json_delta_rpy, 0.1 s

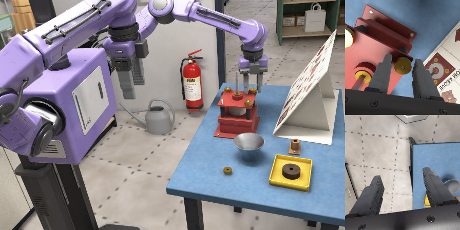R 340 -152 368, 0 0 -100, 0 100 0, 66. L 612 292 142, 0 0 -100, 98 17 0, 36. Base. Camera 634 -855 710, -24 83 -50, 97 22 -11

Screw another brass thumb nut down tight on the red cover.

{"left": {"position": {"x": -0.2, "y": 0.3, "z": 0.1}, "rotation": {"roll": 0.0, "pitch": -0.1, "yaw": 11.4}}}
